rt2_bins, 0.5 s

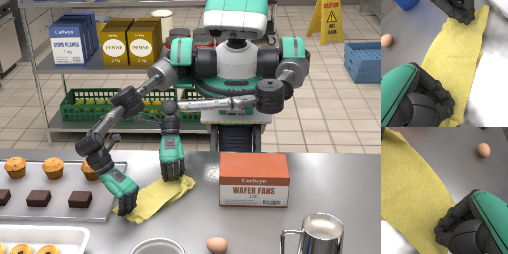R 648 -321 16, -2 -6 -100, 39 92 -6, 0, tips 14 43 125, 22 51 125, 4 48 126, -13 48 122, -28 51 109. L 491 -220 17, -4 -2 -100, -99 -12 4, 0, tips 15 -43 124, 22 -52 126, 4 -49 125, -13 -50 122, -28 -52 110. Camera 1702 -12 872, -87 -9 -48, -8 100 -4

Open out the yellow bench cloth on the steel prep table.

0 129 127 127 128 128 128 255 128 130 127 128 126 127 128 127 127 128 128 128 128 128 128 128 128 127 128 128 128 255 128 123 126 128 131 126 128 129 127 128 128 128 128 128 128
